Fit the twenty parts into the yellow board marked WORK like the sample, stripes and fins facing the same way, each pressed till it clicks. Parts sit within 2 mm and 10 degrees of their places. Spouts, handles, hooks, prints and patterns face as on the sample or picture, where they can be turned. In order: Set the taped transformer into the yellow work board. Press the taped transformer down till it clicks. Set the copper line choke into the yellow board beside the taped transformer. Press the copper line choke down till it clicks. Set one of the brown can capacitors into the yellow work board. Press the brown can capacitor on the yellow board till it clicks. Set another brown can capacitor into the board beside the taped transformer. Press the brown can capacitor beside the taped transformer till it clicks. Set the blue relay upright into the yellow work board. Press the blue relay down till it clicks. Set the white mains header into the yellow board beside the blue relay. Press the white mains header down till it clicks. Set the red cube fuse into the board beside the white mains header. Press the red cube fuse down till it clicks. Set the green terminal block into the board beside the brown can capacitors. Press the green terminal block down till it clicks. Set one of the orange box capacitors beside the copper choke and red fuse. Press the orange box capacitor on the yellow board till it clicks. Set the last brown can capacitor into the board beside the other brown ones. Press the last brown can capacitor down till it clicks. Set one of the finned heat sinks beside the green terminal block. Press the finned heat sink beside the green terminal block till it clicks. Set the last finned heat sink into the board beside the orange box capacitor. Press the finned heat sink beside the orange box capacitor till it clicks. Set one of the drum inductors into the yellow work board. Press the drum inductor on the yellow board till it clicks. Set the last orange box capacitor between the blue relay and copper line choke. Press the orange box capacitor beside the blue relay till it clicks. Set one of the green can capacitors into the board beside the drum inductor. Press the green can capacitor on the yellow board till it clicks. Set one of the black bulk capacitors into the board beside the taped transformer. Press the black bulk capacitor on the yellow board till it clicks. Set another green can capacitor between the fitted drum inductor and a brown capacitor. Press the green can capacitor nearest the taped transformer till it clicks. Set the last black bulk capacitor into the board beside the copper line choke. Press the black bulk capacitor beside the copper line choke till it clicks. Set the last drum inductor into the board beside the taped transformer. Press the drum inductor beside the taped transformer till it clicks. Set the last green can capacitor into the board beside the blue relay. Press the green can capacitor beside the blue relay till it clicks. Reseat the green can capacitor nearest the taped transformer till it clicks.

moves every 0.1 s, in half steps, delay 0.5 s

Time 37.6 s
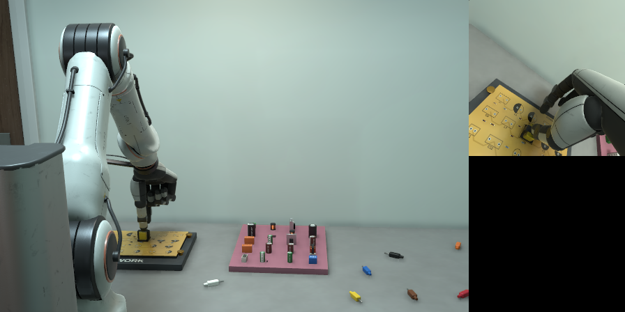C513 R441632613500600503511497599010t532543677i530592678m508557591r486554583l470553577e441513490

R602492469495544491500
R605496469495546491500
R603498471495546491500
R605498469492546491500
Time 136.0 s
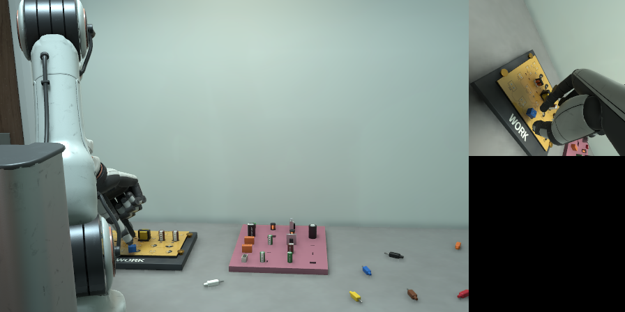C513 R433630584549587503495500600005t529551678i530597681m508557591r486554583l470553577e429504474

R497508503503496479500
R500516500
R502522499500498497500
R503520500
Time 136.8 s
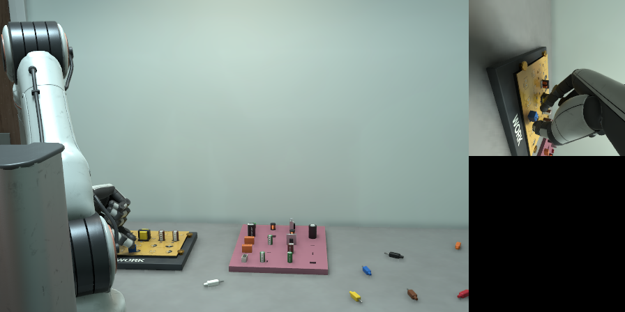C513 R431636587576565510487500599005t529551678i530597681m508557591r486554583l470553577e418513485

R502498499i501497500
hold
Ri501498500
hold
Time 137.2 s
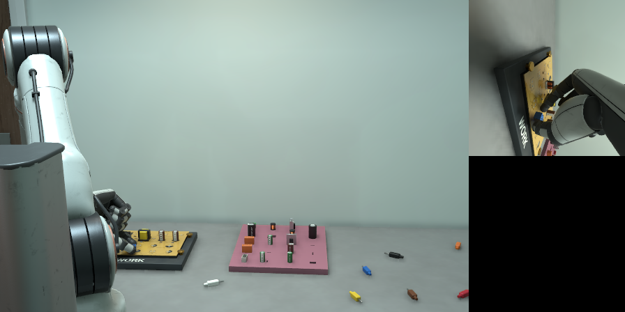C513 R431638587576565510487500599005t529551678i530596681m508557591r486554583l470553577e417514486

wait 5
Rt500505499i500495499
Ri501498500
Ri501498500
hold
hold
R502500499500500500500
hold
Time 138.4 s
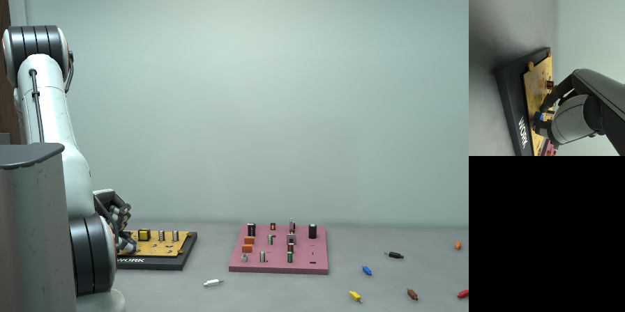C513 R431638587576565510487500599000t529554677i530593680m508557591r486554583l470553577e417514486

Rt500499500
hold
hold
Ri499502500
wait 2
R503498497
Ri500502500
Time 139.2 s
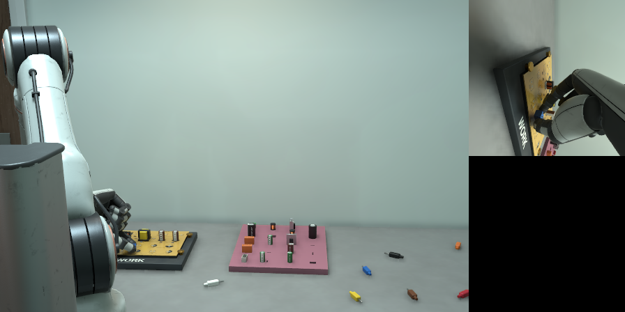C513 R431638587576565510487500599000t529555677i530593680m508557591r486554583l470553577e417514486

Ri499502500
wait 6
Ri502497500
Ri502495500
hold
Ri501494499
Ri501493499
hold
Rt500503500i500495499
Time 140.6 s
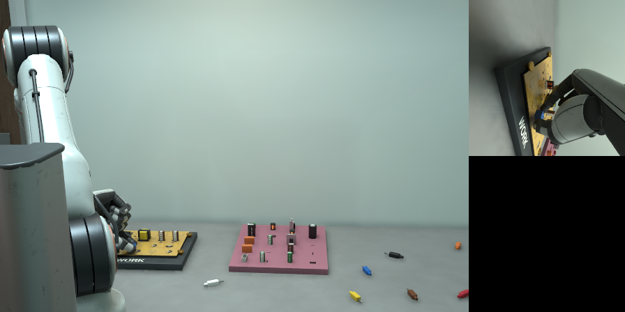C513 R432638587576565510487500599000t529555677i530594681m508557591r486554583l470553577e417514486

Rt501505500
Rt502508499i500496499
Rt502509498
Rt501505499
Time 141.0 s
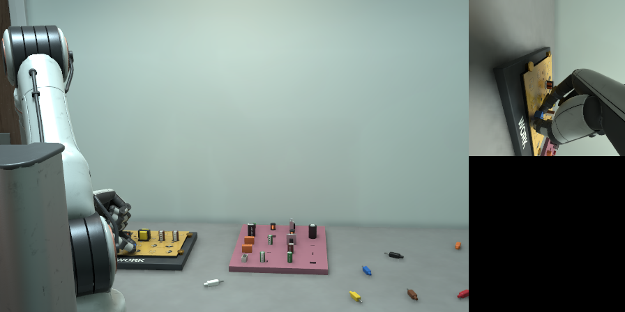C513 R432637587576565511487499599000t529554677i531589680m508557591r486554583l470553577e417514486

Rt501501500
Rt500497500
R502496499t500494501
R500490497t500494501
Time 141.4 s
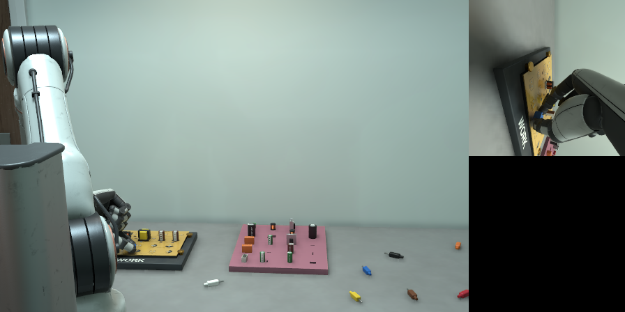C513 R431637587576565511487499599000t529555678i531588680m508557591r486554583l470553577e417514486

R502484499t500495500
R503482497i500497499
R503486497t500503499i500497499
Rt500507499
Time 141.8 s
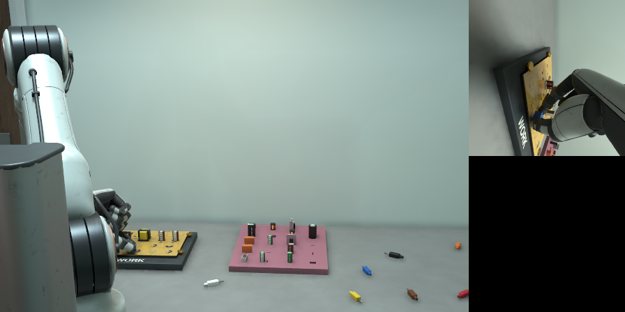C513 R431637587576565511487500599000t529553678i531588680m508557591r486554583l470553577e417514486

Rt500507499
hold
Rt500498500i499503500
hold
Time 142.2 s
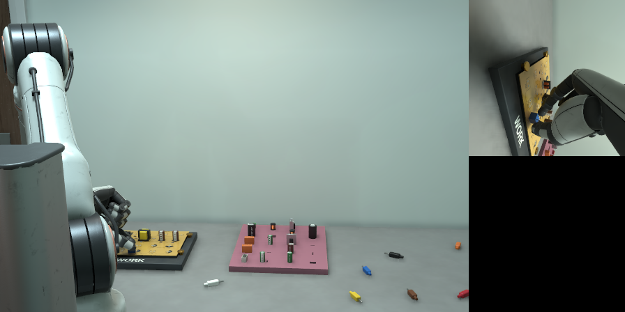C513 R432635587576565510487500599002t529547678i531583679m508557591r486554583l470553577e418513484

Ri499503500
Ri499503500
Ri499503500
Ri499503500
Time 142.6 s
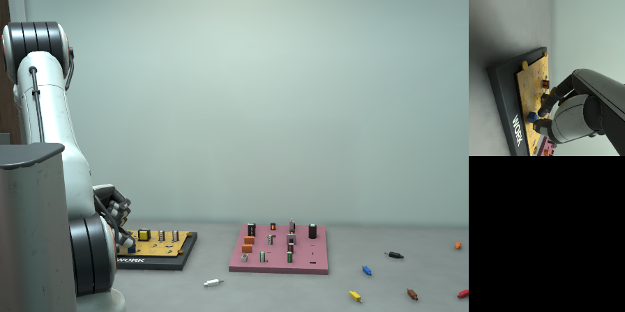C513 R432634587576565510487500599000t529554677i531582678m508557591r486554583l470553577e418513484

Ri500503500
Ri500503500
Ri500503500
Ri500502500
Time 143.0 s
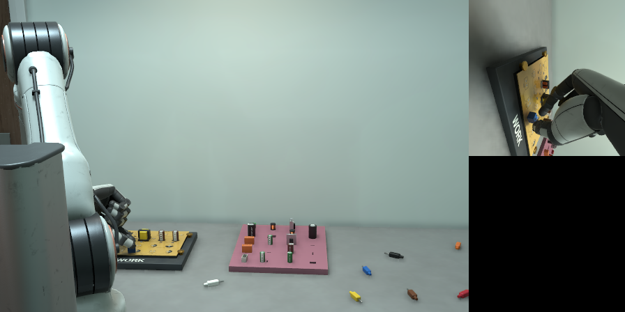C513 R432634587576565510487500599000t529551678i530586678m508557591r486554583l470553577e418513484

hold
hold
R501500492504492499500
R500502487508486501500
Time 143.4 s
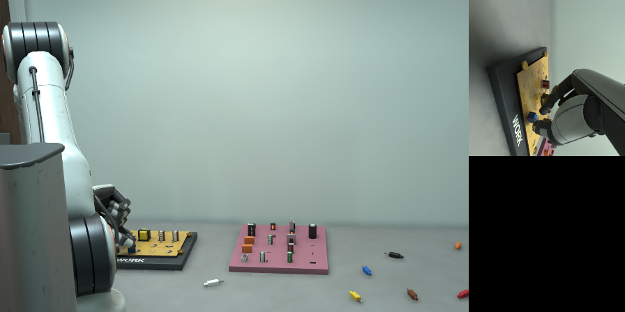C513 R432634587576565510487500599001t529551678i530590678m508557591r486554583l470553577e418513484

R501506489
R502512496
R503516500
R501514502500500500500
hold
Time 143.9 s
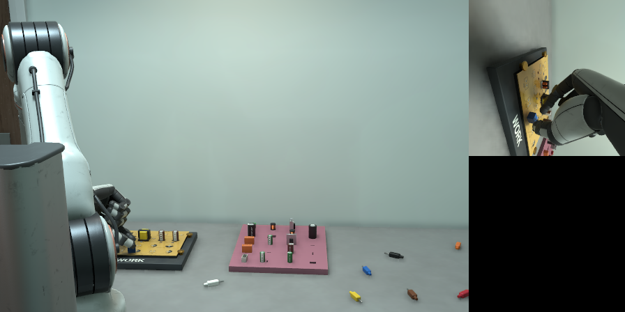C513 R431635587575564514483498598002t529551678i529591678m508557591r486554583l470553577e419511483

hold
Rt500500499
Rt500501500
Ri501497500
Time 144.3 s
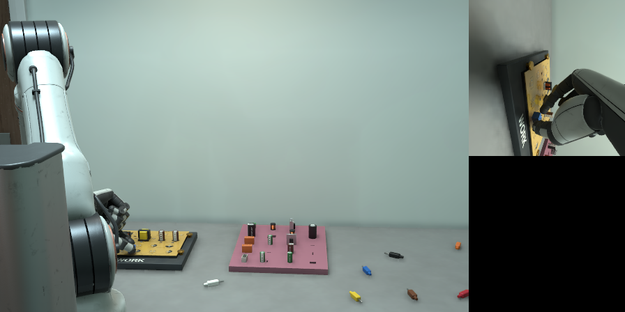C513 R431638586575564517481496598002t529551678i529591678m508557591r486554583l470553577e418513485

hold
Rt500501499i501497500
Rt501497500i500497500
Rt500495500i501497500
Rt500498500i501497500
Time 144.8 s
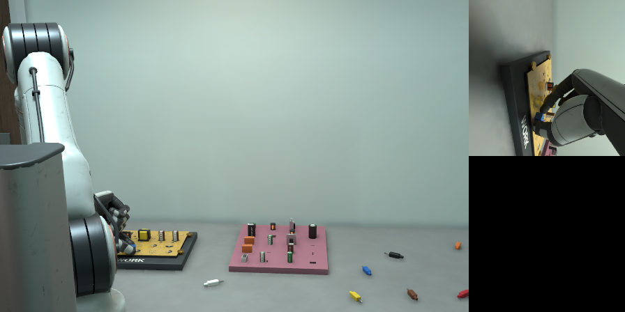C513 R431638587575564517480496598002t529551678i530591678m508557591r486554583l470553577e418513485

Rt500502500i501497500
Ri500497500
hold
Rt500502500
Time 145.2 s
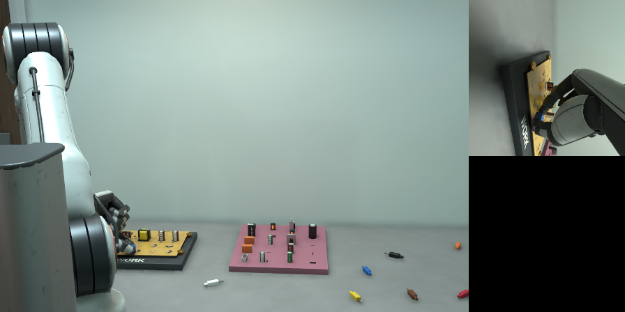C513 R431638587575564517480496598002t530548678i531587679m508557591r486554583l470553577e418513485

Rt500503499
Rt501502499
Rt501501499
Rt501501499
Rt501503499
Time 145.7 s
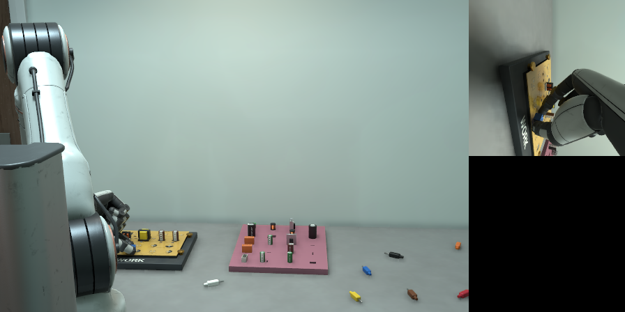C513 R431638587575564518480496598000t530550678i531585679m508557591r486554583l470553577e418513485

Rt501504499
Rt502506499
Rt502507499
R503496497
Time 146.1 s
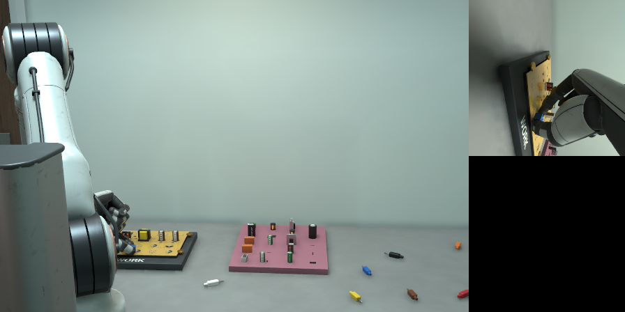C513 R431638587575564518480496598000t530550677i531585679m508557591r486554583l470553577e418513485

R503492497t502507499
R502488499t501506499
R502484499t501504499
R502484499t500499500
Rt500495500
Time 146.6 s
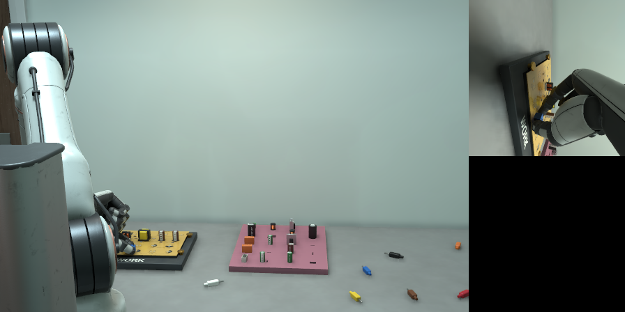C513 R431638587575564518480496598000t531551677i531586679m508557591r486554583l470553577e418513484

Rt500495500
Rt500495500
hold
R503496497500500503500t498504500
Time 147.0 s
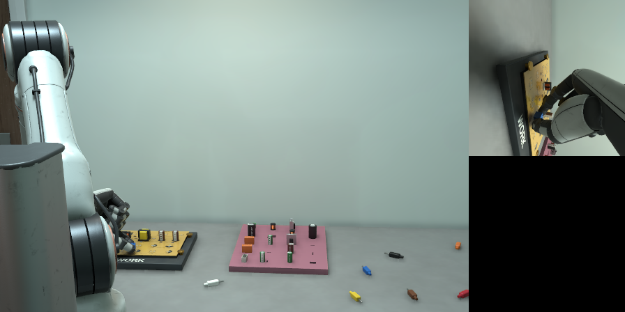C513 R431635587575564518480496598000t532553677i531587680m508557591r486554583l470553577e419511483

R504496499498500510500
R507494499495500519500
R510492499493502529500
R511492501490502535500
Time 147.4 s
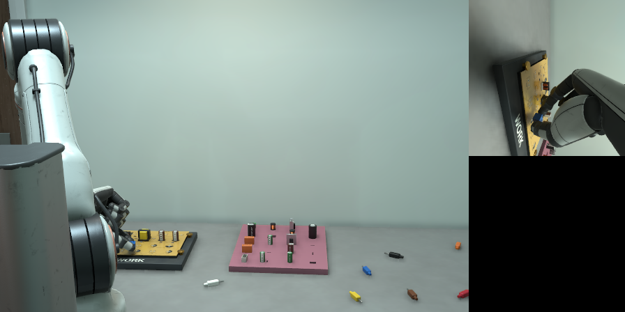C513 R431635587575564517480496598003t532547678i531584679m508557591r486554583l470553577e419511483

R510494502487502534500
R510494502486504533500
R510494502487504532500
R510492502489504530500
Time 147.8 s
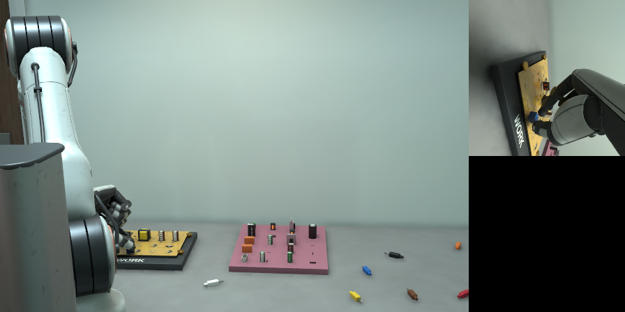C513 R432635587568572516481497598000t530551678i531584679m508557591r486554583l470553577e423508480

R510494502489504527500
R507496502492504525500
R508498501492504522500
R508498501492504522500
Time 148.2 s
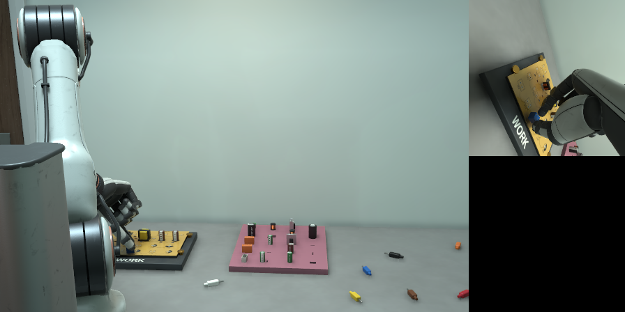C513 R433635587549587506483502599000t530551678i531584679m508557591r486554583l470553577e430506477

R507498499495504522500
R506500498495504522500
R506500498495504522500
R507500499498504523500
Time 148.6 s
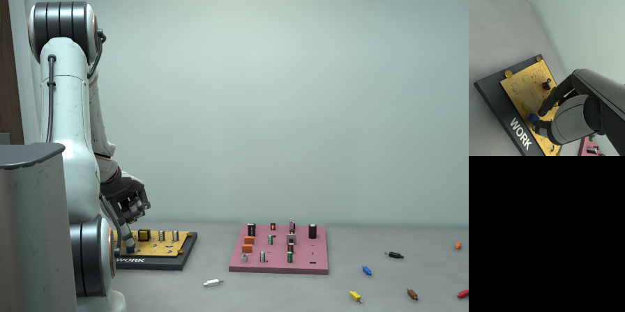C513 R433635587531595498485507599000t530551678i531584679m508557591r486553583l470554577e434505477

R507500499500504521500
R506502498500504521500
R506502498501504523500
R507502496502504524500
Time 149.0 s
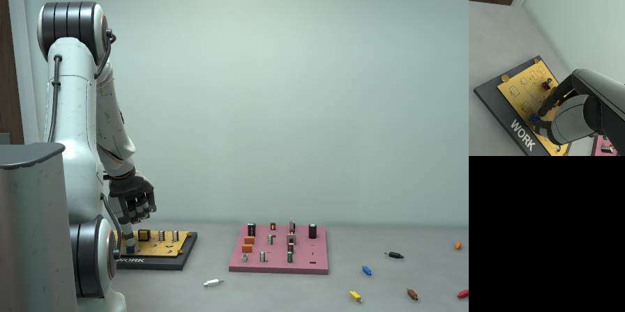C513 R434635588516599493486509599000t530551678i531584679m508557591r486554583l470553577e438505478

R507500496502504524500
R507502496503504526500
R506504498506504529500
R509506498509502532500
